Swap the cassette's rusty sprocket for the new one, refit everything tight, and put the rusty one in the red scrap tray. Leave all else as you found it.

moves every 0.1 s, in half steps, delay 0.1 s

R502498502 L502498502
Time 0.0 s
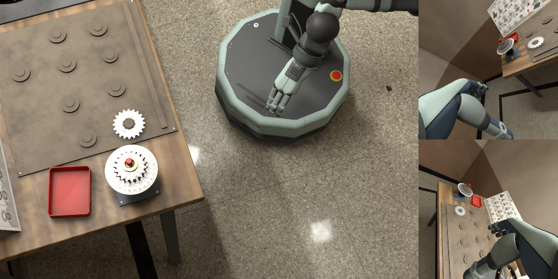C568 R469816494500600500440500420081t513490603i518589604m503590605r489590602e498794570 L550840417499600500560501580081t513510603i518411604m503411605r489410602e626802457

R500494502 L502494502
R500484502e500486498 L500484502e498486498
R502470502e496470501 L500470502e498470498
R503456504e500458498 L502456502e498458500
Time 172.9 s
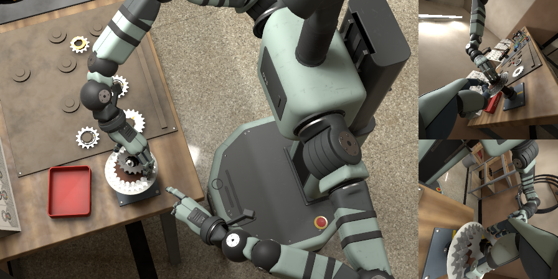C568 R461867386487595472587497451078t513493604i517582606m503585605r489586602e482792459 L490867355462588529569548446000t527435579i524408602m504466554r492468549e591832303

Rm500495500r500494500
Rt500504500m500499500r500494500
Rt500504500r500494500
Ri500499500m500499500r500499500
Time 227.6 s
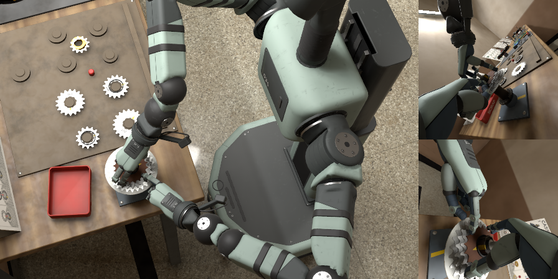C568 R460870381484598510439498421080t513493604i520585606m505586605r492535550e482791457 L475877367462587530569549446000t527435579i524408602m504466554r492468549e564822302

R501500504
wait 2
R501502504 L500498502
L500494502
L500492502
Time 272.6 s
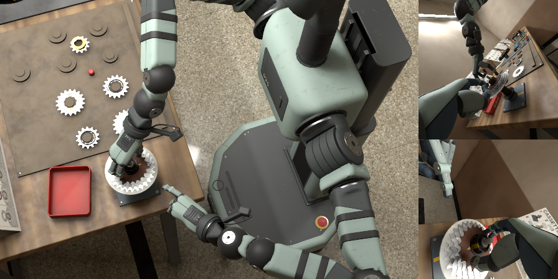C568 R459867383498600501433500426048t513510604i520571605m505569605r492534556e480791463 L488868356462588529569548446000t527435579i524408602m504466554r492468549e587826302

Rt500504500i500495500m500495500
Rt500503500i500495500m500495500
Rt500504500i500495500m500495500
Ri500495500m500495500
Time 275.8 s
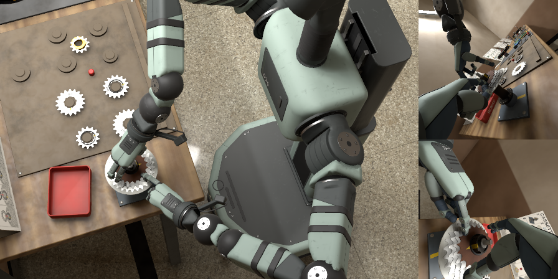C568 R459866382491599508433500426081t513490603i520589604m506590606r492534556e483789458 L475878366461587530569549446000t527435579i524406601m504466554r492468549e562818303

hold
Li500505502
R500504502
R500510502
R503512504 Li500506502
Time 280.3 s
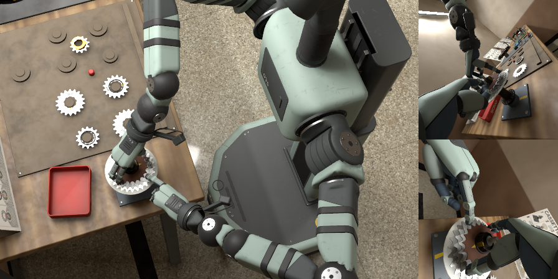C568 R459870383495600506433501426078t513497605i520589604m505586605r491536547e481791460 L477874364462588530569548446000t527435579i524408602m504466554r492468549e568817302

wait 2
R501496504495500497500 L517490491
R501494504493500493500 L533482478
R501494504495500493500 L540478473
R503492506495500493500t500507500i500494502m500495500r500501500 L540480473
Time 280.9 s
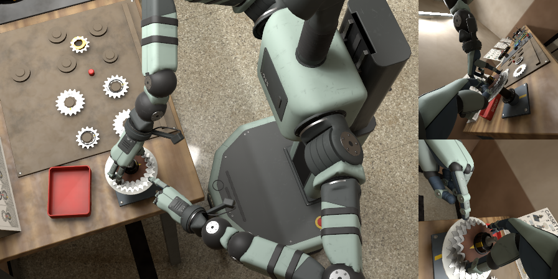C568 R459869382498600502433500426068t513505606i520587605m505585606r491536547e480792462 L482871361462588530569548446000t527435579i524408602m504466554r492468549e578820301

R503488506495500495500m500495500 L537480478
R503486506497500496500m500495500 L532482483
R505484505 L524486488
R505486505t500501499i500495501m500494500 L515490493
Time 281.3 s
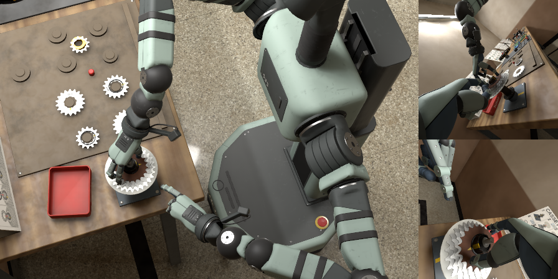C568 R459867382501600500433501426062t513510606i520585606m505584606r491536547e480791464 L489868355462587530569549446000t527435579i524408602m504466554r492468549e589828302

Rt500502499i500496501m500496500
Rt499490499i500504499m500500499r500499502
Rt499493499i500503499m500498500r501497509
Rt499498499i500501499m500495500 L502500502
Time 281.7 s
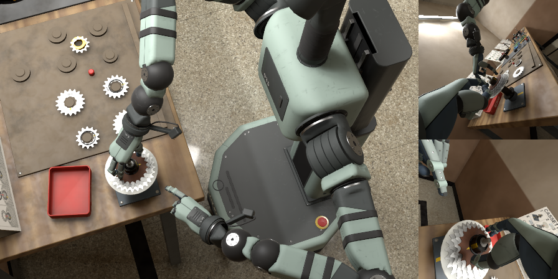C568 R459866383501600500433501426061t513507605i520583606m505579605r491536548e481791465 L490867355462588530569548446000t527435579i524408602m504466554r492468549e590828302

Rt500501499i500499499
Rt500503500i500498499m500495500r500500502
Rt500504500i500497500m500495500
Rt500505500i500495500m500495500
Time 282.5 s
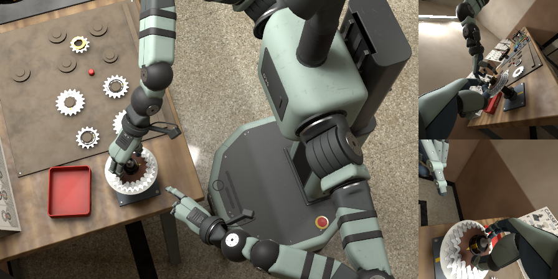C568 R459866383501600500433501426047t513512604i520576605m505567605r492534555e481791465 L490867355462588530569548446000t527435579i524408602m504466554r492468549e590828302

Rt500503500m500495500
Rt500503500i500495500m500495500
Rt500503500i500495500m500494500
Rt500504500i500495500m500500499
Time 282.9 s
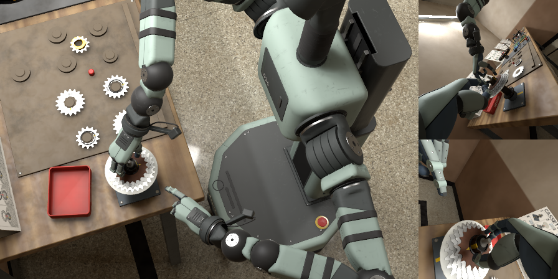C568 R459866383501600500433501426038t513515605i520570605m505562606r492534555e481791465 L490867355462588530569548446000t527435579i524408602m504466554r492468549e590828302

Rt500504500i500495500m500501499
Rt500504500i500495500
Rt500504500i500495500
Rt500504500i501500500
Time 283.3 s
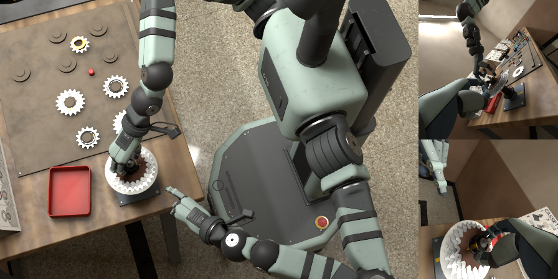C568 R459866383501600500433501426031t513520605i520564606m505563605r492534555e481791465 L490867355462588530569548446000t527435579i524408602m504466554r492468549e590828302

Rt500504500
Rt500500499i500499500
Rt500499500i499499500
Ri499499500
Rt500499500i499500500m500501500
Rt500499500i500501500
Rt500498500i500502500m500502500
Rt500496500i500504500m500504500
Rt500491500i500506500m500507500
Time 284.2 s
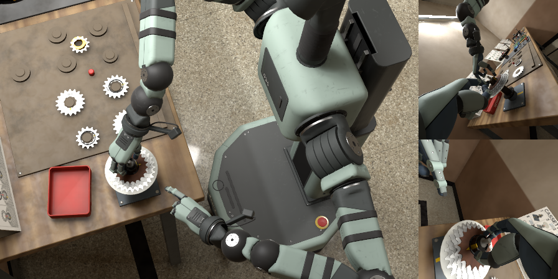C568 R459866383501600500433501426033t512519605i520566606m505564605r492534555e481791465 L490867355462588530569548446000t527435579i524408602m504466554r492468549e590828302

Rt500488500i500508500m500509500
Rt500487500i500510500m500511500
Rt500487500i500511500m500511500
Rt500487500i500510500m500512500
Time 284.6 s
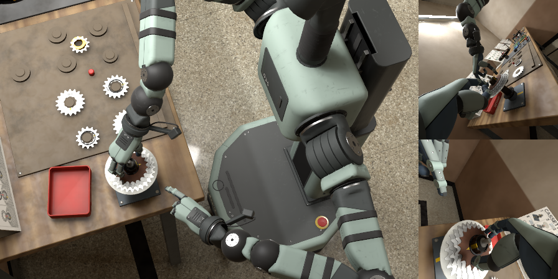C568 R459866383501600500433501426057t512506605i520576606m505576605r492534555e481791465 L490867355462588530569548446000t527435579i524408602m504466554r492468549e590828302

Rt500488499i500508499m500512500
Rt501489498i500507498m500509500
hold
Rt500496499i500503499
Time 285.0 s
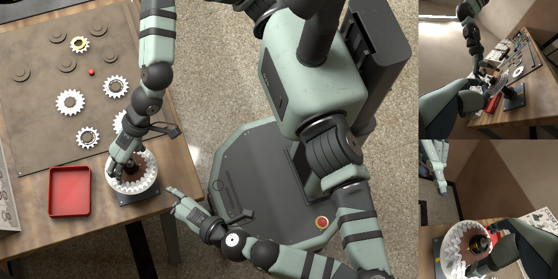C568 R459866383501600500433501426081t513492604i520587605m505589605r492534555e481791465 L490867355462588530569548446000t527435579i524408602m504466554r492468549e590828302

hold
hold
hold
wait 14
R500500502505496507500 L486504514
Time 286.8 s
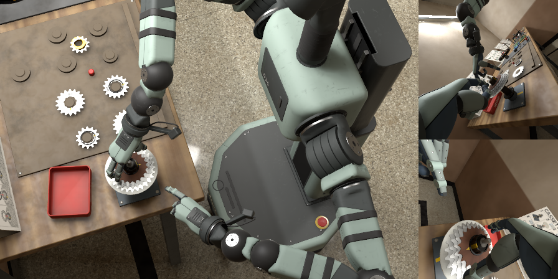C568 R459866383501600500433501426081t512489603i520589604m505590605r492534555e481791465 L490867355462588530569548446000t527435579i524408602m504466554r492468549e590828302

R500500500510494515500 L468510527
R500500500511494518500 L457516535
R500500502510494515500 L453518538
R502500502508496509500 L459518537
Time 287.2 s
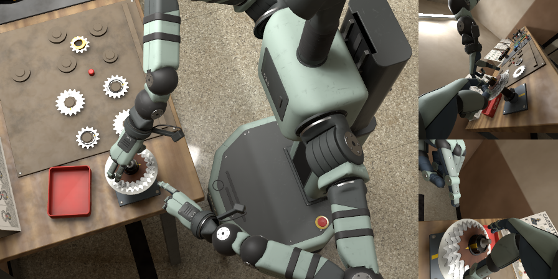C568 R458866382491599507436500423081t512489603i520589604m505590605r492534555e483788460 L483870360462588530569548446000t527435579i524408602m504466554r492468549e575818302

L471518531
R503498504 L477518522
L483516517
L492510511
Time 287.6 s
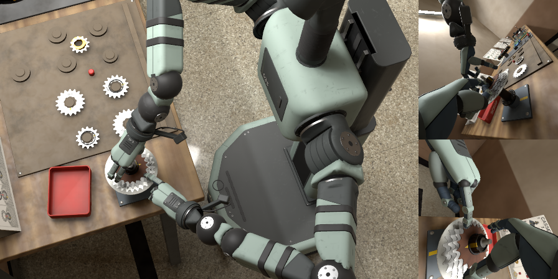C568 R458866383488599509437500422081t512489603i520589604m505590605r492534555e484788459 L476874366462588530569548446000t527435579i524408602m504466554r492468549e564815303

hold
hold
L502498502
hold
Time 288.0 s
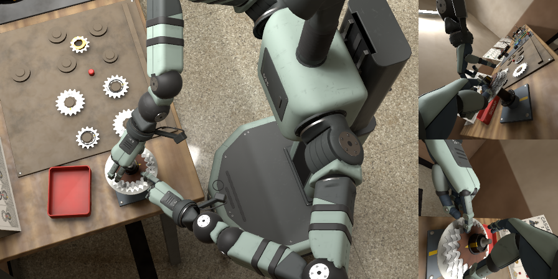C568 R458866383488599509437500422081t512489603i520589604m505590605r492534555e484788459 L475875366462588530569548446000t527435579i524408602m504466554r492468549e563815303

hold
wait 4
L500502502
L500508502
L502510502
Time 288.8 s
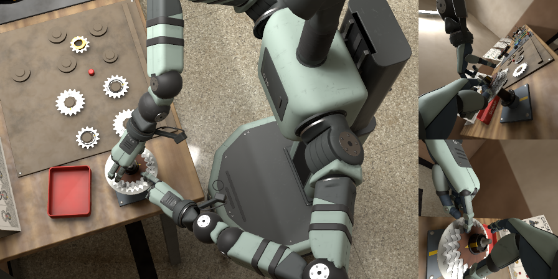C568 R458866383489599509437500422081t512489603i520589604m505590605r492534555e484788459 L475876366462588530569548446000t527435579i524408602m504466554r492468549e562816303

L502508502
L502508502i500501500
L500510502
L500510502
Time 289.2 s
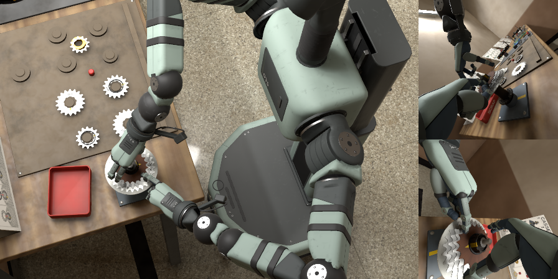C568 R458866383489599509437500422081t512489603i520589604m505590605r492534555e484788459 L475878366462587530569549446000t527435579i524406601m504466554r492468549e562816303

L500512502
L500498502
L501494504i499504502
Li499504502
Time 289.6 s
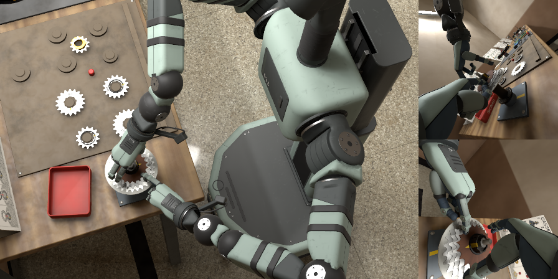C568 R459866383488599509437500422081t512489603i520589604m505590605r492534555e484788459 L475878366461587530569549447000t527435579i525404600m504466554r492468549e562817303

Li499504502
Li499505502
Li499505502
Li499506502
hold
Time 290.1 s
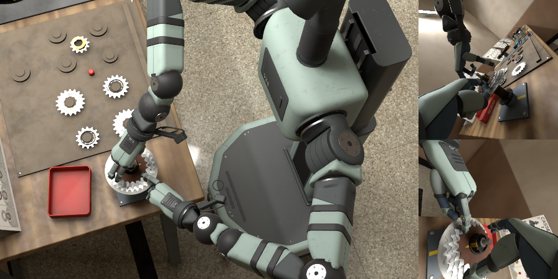C568 R458866383489599509437500422081t512489603i520589604m505590605r492534555e484788459 L475877367461587530569549446000t527435579i524407602m504466554r492468549e562816303

hold
Li500505502
hold
hold
hold
Li500506502
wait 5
Li499506502
hold
hold
R500504502
R500510502
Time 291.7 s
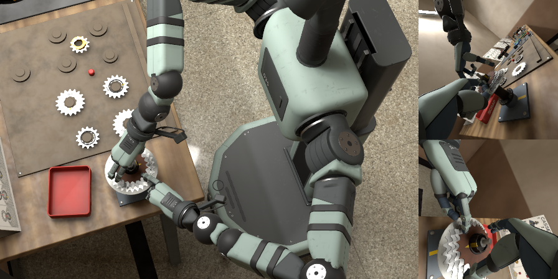C568 R458866383489599509437500422081t512489603i520589604m505590605r492534555e484788459 L475877367461587530569549447000t527435579i524408602m504466554r492468549e562816303

R502514502
R503514504
R503512504
R503508506
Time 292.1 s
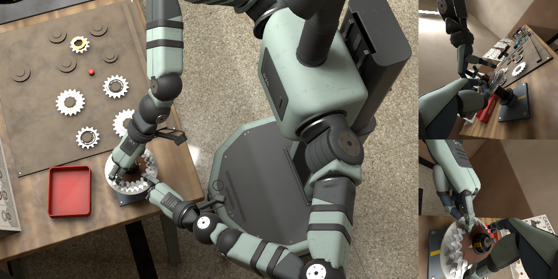C568 R459869383488599509437500422081t512489603i520589604m505590605r492534555e483790458 L475877367461587530569549447000t527435579i524408602m504466554r492468549e562816303

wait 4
Ri500498501
hold
hold
hold
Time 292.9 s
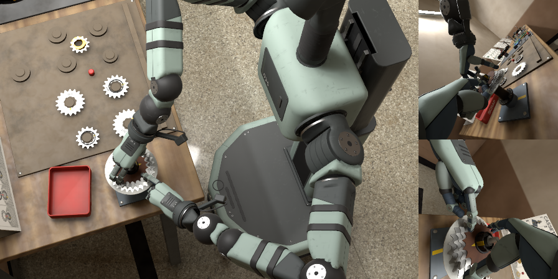C568 R459870383488599509437500422081t512489603i520590604m505590605r492534555e483790458 L475877367461587530569549447000t527435579i524408602m504466554r492468549e562816303

Ri501497501
Rt500507502i500498501m500498500 Li499506501
Rt500510501i500499500m500495500
Rt500509501
Rm500499500
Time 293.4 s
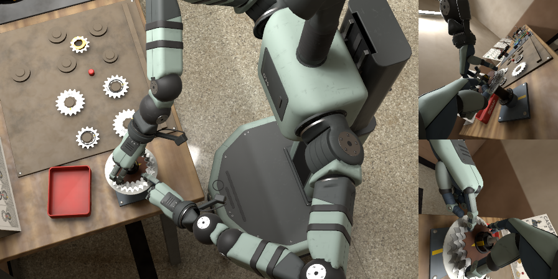C568 R459870383488599509437500422080t512496604i520589604m505587605r492534555e483790458 L475877367461587530569549447000t527435579i524408601m504466554r492468549e562816303

Rt501503501i500498501m500498500
Rt501507502i500496502m500496501r500500498
Rt501509502m500495501 Li500505502
Ri500495502m500494501r500500497
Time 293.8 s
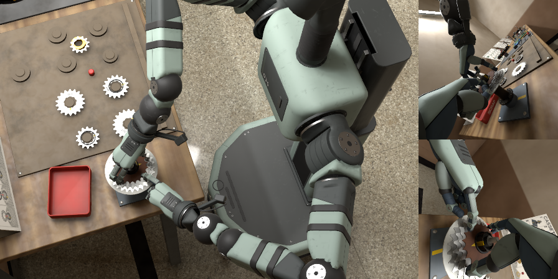C568 R459870383488599509437500422079t513497605i520589604m505587605r492534554e483790458 L475877367461587530569549446000t527435579i524408601m504466554r492468549e562816303

Rt500509501
Rt500508501i499494502r500500498 Li499505502
Rr500500498 Li499506503
hold
Rm500495500r500500498
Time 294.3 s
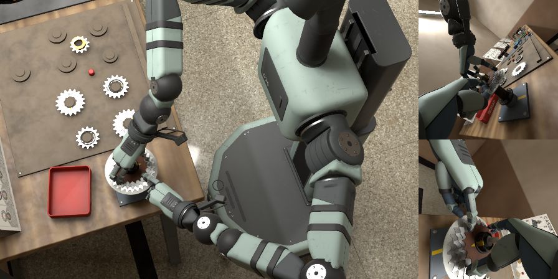C568 R459870383488599509437500422078t512497605i520589604m505587606r492534551e483790458 L475877367461587530569549447000t527435579i524408603m504466554r492468549e562816303

L502504502i500505502
Rt500506501i500497501m500497500
Rt500501500i500499500m500499500r500500501
Rt500499500i500501500m500501500 Li499505501
hold
Rt500499500m500501500
hold
Rt500498500
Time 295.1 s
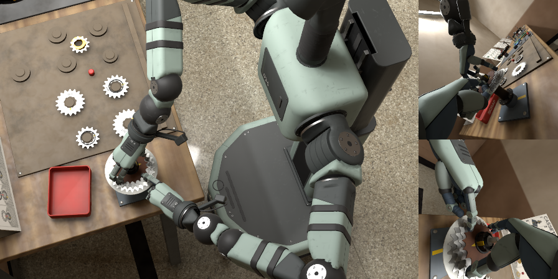C568 R459870383489599509437500422081t512494604i520590604m505589605r492534551e483790458 L475877367461587530569549447000t527435579i524408602m504466554r492468549e562816303

Ri500499500
hold
hold
Li500505502
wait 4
Li500506501
hold
hold
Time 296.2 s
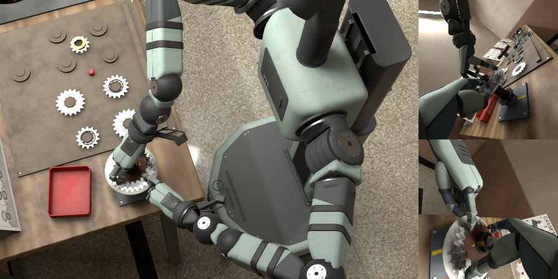C568 R459870383488599509437500422081t512493604i520589604m505589605r492534551e483790458 L475877366461587530569549447000t527435579i524408602m504466554r492468549e562816303

Li499506502
Li499507502
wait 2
Li499507503
hold
Ri500501500
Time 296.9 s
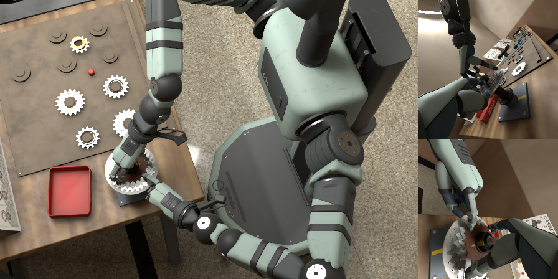C568 R459870383488599509437500422081t512493604i520589604m505589605r492534551e483790458 L475877367461587530569549447000t527435579i524408602m504466554r492468549e562816303

Li500505502
hold
hold
hold
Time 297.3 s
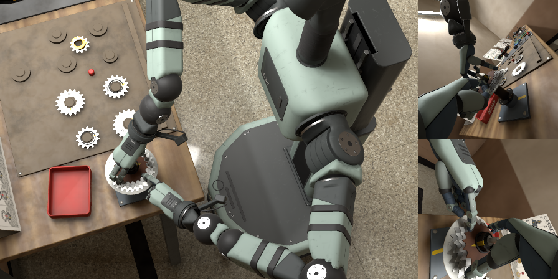C568 R459870383488599509437500422081t512493604i520591604m505589605r492534551e483790458 L475877366461587530569549447000t527435579i524408602m504466554r492468549e562816303

Ri500499500
Li499505501
Ri500499500
Ri500499500
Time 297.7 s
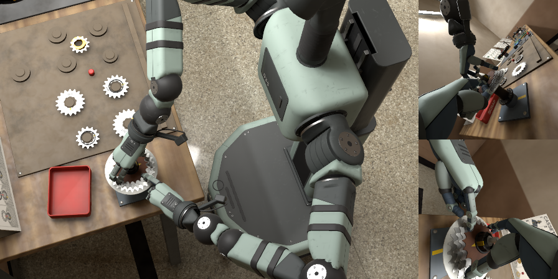C568 R459870383488599509437500422081t512493604i520589604m505589605r492534551e483790458 L475877366461587530569549447000t527435579i524408602m504466554r492468549e562816303

Li500504502
Li500505502
Li500505502
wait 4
Ri500501499 Li499505501
hold
hold
hold
Li499505502
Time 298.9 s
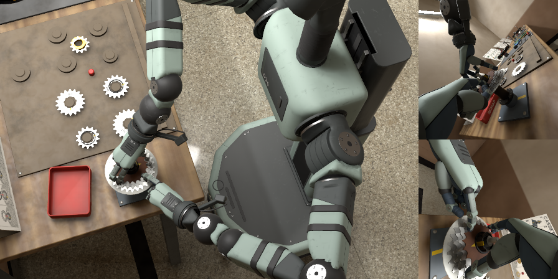C568 R459870383488599509437500422081t512493604i520589604m505589605r492534551e483790458 L475877366461587530569549447000t527435579i524408602m504466554r492468549e562816303

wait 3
Li500505502
Ri500501499
Ri500501499
hold
Ri500502499 L500504502
R501502504 L500506502
hold
Ri500502499
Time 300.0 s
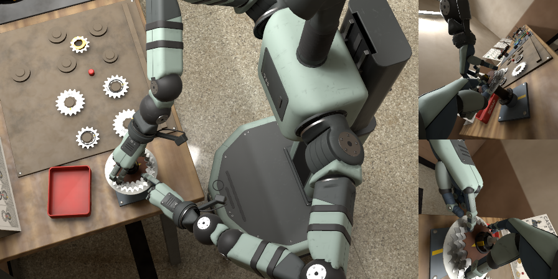C568 R459870383488599509437500422081t512493604i519590604m505589605r492534551e483790458 L475878366461587530569549447000t527435579i524408602m504466554r492468549e562816303

hold
Li499505502
hold
Ri500502499
hold
Rt501502500i501500500m500497500r500500505
Rt501505500i501499500m500495500
hold
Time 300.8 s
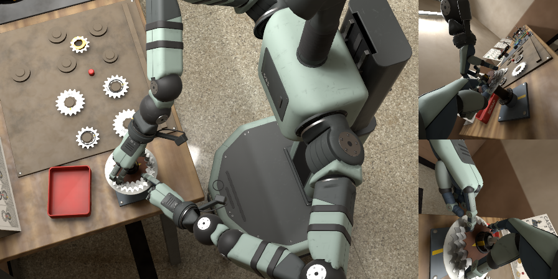C568 R459870383488599509437500422081t512494604i520590604m505588605r492533553e483790458 L475878366461587530569549447000t527435579i524407602m504466554r492468549e562817303

Rt500502501i500498501m500499501
Rt500506502i500496502m500497501r500500498 Li500505501
Rt500509502i500495502m500496501
hold
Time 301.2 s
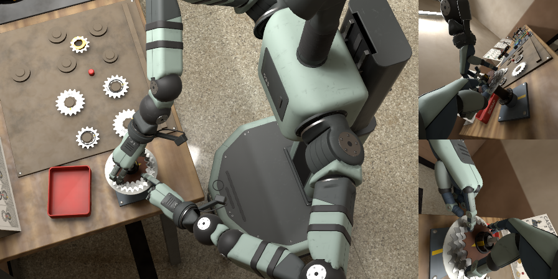C568 R459870383488599509437500422080t512496605i520589604m505587605r492534555e483790458 L475878366461587530569549447000t527435579i524407602m504466554r492468549e562817303

Rt501508501m500495500r500500497
Li499506502
hold
Ri499495502r500500498
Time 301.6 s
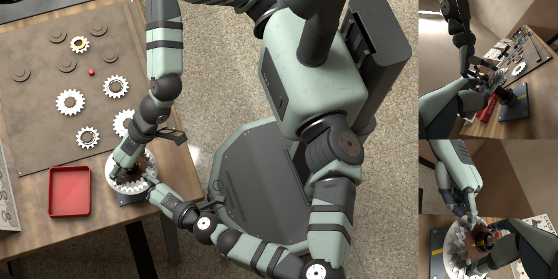C568 R459870383488599509437500422079t512496605i520589604m505587605r492534551e483790458 L475878366461587530569549447000t527435579i524407601m504466554r492468549e562816303

hold
hold
Rr500500498 L502498502i499507503
L502492502
L504488501
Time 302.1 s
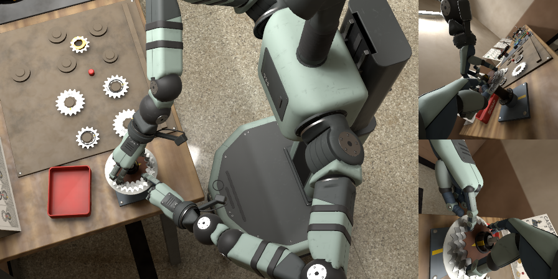C568 R459870383489599509437500422079t512496605i520589604m505587605r492534549e483790458 L475877366461587530569549447000t527435579i524409602m504466554r492468549e562816303

R500498502498500498500r500501499 L510484496i500504501
R500496502495500495500 L518482489i500503501
R500496502495500495500 L524484486i500497499
L517490491i500495498
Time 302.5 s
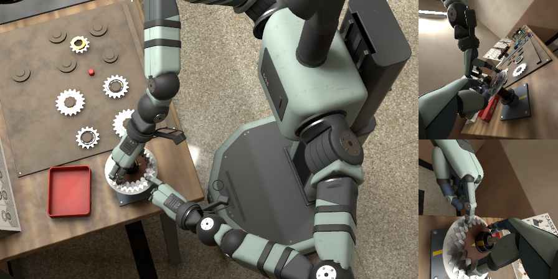C568 R459870383491599507437500422079t513496605i520589604m505587605r492535548e482790460 L478874364462588530569548446000t527435579i524413604m504466554r492468549e568816302

Rt500507502m501496501r499501499 Li501495498
hold
hold
R501498504495500495500 L513492494i500499500
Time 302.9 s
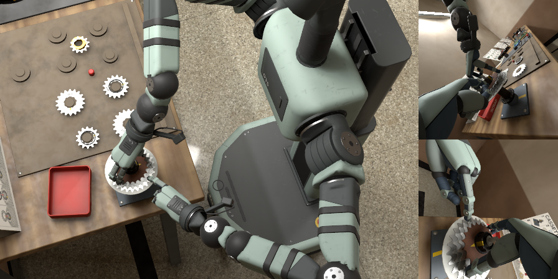C568 R458870383492599507437500422078t512496605i520588605m505586606r491536547e482791460 L479874363462588530569548446000t527435579i524409602m504466554r492468549e569816302

R501498506492500491500 L522486486
R503500506495500493500 L517488491
Rt501505501m500497500
R503502504r500501500
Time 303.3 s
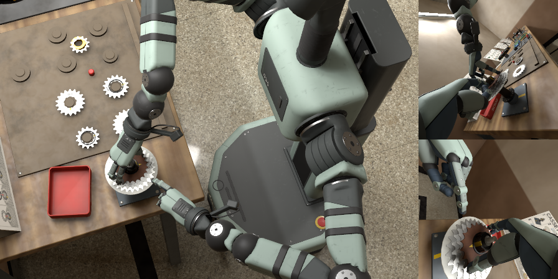C568 R458870383496600503437500423074t512501606i520588605m505586606r491536547e480791463 L482872361462587530569548446000t527435579i524408602m504466554r492468549e575818302

hold
Ri500497501
Rt500500499i500498501m500499500r500499502
Rt500493498i501500500m500502500r501498505
Rt500489497i500501499m500504499r500499506
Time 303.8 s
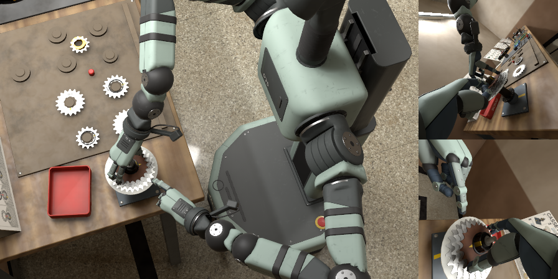C568 R458870383497600503437500423074t512501606i520588605m505586606r491536548e480791463 L482872361462588530569548446000t527435579i524408602m504466554r492468549e575818302

Rt501489497r501498506
Ri500501500r500499504
Ri500502499m500501500
Rt500499500r500500501
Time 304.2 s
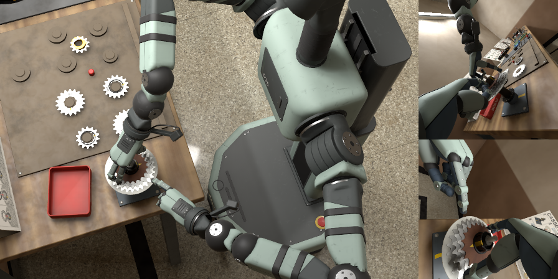C568 R459870383497600503437500422081t513490603i520588605m505589605r492534555e480792463 L482872361462588530569548446000t527435579i524408602m504466554r492468549e575818302

hold
hold
hold
Ri500499500
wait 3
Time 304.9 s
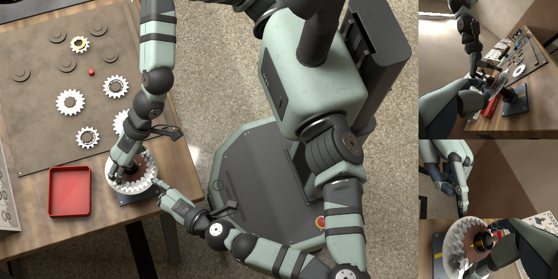C568 R459870383496600503437500422081t513489603i520589604m505590605r492534555e480792463 L482872361462588530569548446000t527435579i524408602m504466554r492468549e575818302

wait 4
R500496502
R500490502
R503482504
R501476506
R495476507498498498500
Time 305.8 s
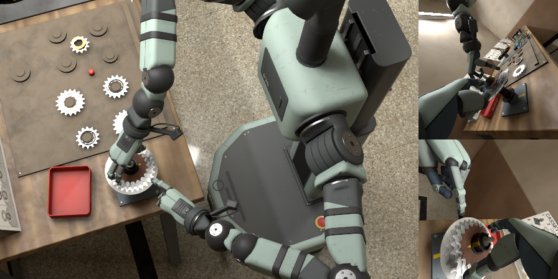C568 R458867383496600503437500422081t513489603i520589604m505590605r492534555e481790464 L482872361462588530569548446000t527435579i524408602m504466554r492468549e575818302

R487476510495496495500
R482478513495496493500
R487484510
hold
